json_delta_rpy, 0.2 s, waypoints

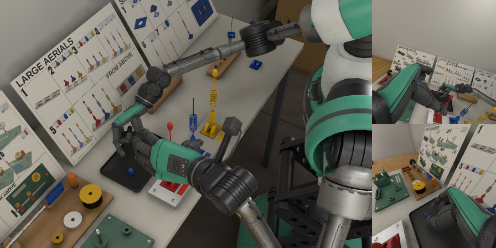R 575 75 68, -23 62 -75, 94 35 0, 13, tips 15 27 124, 15 66 126, 6 44 74, -10 40 66, -21 39 59. L 408 246 371, 21 -80 -57, -98 -14 -17, 96, tips 15 12 123, 21 -106 124, 4 -106 125, -13 -107 122, -28 -104 102. Base. Camera 259 802 1081, 13 -64 -76, -98 -20 0

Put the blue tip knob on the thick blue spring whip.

{"right": {"position": {"x": 4.9, "y": 2.1, "z": -12.4}, "thumb": {"thumb_x": -0.1, "thumb_y": -0.2, "thumb_z": 0.0}, "index": {"index_x": -0.1, "index_y": 0.0, "index_z": 0.0}, "middle": {"middle_x": -0.1, "middle_y": 0.2, "middle_z": -0.7}, "ring": {"ring_x": 0.0, "ring_y": -0.1, "ring_z": 0.0}, "little": {"little_x": 0.2, "little_y": 0.2, "little_z": 0.5}}, "left": {"position": {"x": -0.5, "y": -0.2, "z": 0.1}}}
